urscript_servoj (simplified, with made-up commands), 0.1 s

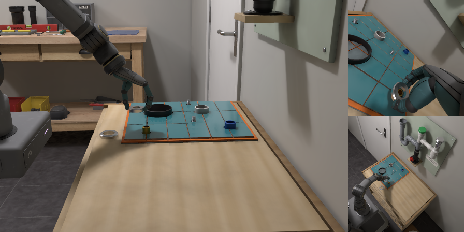R joints 30 7 55 132 111 -30 -85, 436 109 95, 1 -1 -100, 98 -22 2, 39, tips 13 12 105, 18 64 106, 4 64 105. Torso joints 481. Base. Camera 482 -928 406, 5 95 -31, 100 -6 0
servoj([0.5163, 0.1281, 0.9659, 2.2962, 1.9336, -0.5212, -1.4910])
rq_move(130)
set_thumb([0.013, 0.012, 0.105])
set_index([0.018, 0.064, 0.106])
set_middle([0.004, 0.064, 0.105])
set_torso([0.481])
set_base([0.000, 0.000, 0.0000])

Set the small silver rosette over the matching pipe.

servoj([0.6235, 0.1414, 0.9331, 2.2812, 1.9446, -0.3410, -1.7496])
rq_move(178)
set_thumb([0.013, 0.018, 0.104])
set_index([0.017, 0.060, 0.105])
set_middle([0.004, 0.062, 0.105])
